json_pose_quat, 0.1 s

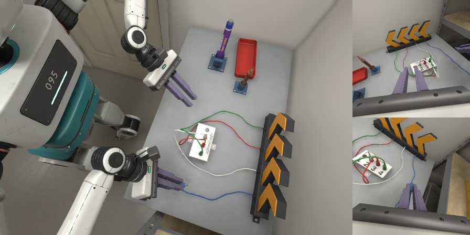R 495 -179 128, 65 -9 -75, 20 -94 28, 11. L 491 98 184, 71 -28 -65, -37 -93 0, 21. Camera 498 -187 749, -7 35 -93, 98 17 -1
{"right": {"position": [0.495, -0.179, 0.128], "rotation": [0.099, 0.926, 0.142, 0.336], "gripper": 0.011}, "left": {"position": [0.491, 0.098, 0.184], "rotation": [0.078, 0.892, -0.173, 0.411], "gripper": 0.021}}

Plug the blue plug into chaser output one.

{"right": {"position": [0.503, -0.145, 0.164], "rotation": [0.154, 0.876, 0.320, 0.326], "gripper": 0.000}, "left": {"position": [0.513, 0.145, 0.199], "rotation": [0.069, 0.895, -0.153, 0.413]}}
